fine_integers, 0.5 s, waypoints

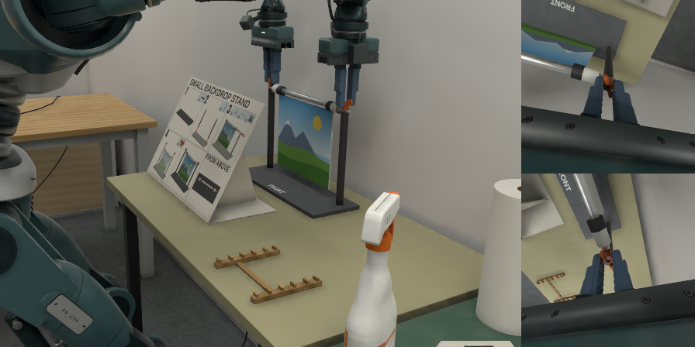R 587 -127 232, 0 0 -100, 99 -11 0, 14. L 588 159 234, 2 -1 -100, -7 100 -1, 14. Base. Camera -153 -1073 465, 48 82 -31, 87 -50 2
58701,-12739,23204,-23364,-20990,-53,1361,58755,15898,23353,-1062,31238,-153,1419,0,0,0

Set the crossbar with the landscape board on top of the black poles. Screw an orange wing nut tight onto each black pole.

58698,-12737,23204,-24936,-19116,-65,1052,58759,15898,23350,1294,31231,-134,1044,-15,-20,-1
